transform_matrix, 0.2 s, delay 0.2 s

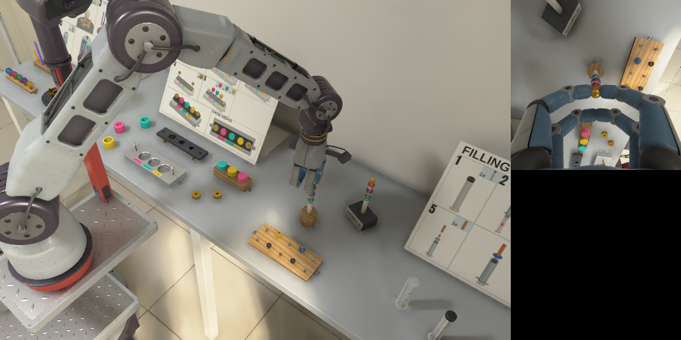R 634 497 938, 0 0 -100, 23 -97 0, 7, tips 19 -11 130, 18 12 130, -18 5 129, -18 -5 129. Camera 965 -155 1697, -43 57 -71, 79 62 2
matrix: 0.973 0.230 0.004 0.634 0.230 -0.973 -0.003 0.497 0.003 0.004 -1.000 0.938; gripper: 0.007; thumb: 0.019 -0.011 0.130; index: 0.018 0.012 0.130; middle: -0.018 0.005 0.129; ring: -0.018 -0.005 0.129

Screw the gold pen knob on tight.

matrix: 0.990 -0.143 0.005 0.633 -0.143 -0.990 0.002 0.504 0.005 -0.003 -1.000 0.938; gripper: 0.000; thumb: 0.018 0.008 0.116; index: 0.018 -0.018 0.106; middle: -0.018 -0.021 0.106; ring: -0.018 0.020 0.106
